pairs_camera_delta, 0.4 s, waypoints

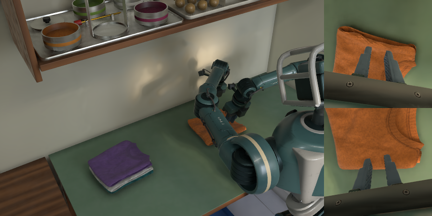R 296 57 1581, -20 67 72, 84 -27 48, 24. L 219 -15 1682, -15 76 63, 84 -23 49, 25. Base. Camera 1075, -4 -80 -59

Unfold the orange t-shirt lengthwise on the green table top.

R: position x=+0 y=+0 z=+0 rotation rx=+0.0 ry=-0.1 rz=+0.0 | L: position x=+0 y=+0 z=+0 rotation rx=+0.1 ry=+0.0 rz=+0.0 | base forward=+3 left=-44 turn_left=-1.7
